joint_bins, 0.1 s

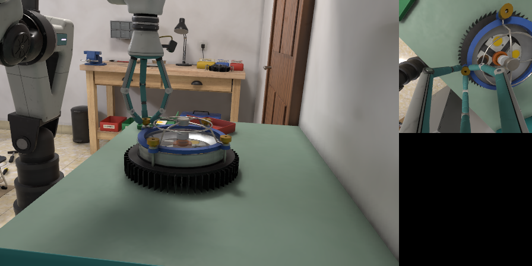R joints 170 34 -143 144 132 -54 137, 380 -160 103, 0 1 -100, 35 -94 -1, 20, tips 0 -16 199, 14 7 199, -15 8 199. Torso joints 253. Base. Camera 552 -910 294, -5 96 -28, 100 7 4

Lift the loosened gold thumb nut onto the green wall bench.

128 129 128 129 127 128 126 6 128 129 127 126 127 127 128 128 128 128 128 128 128
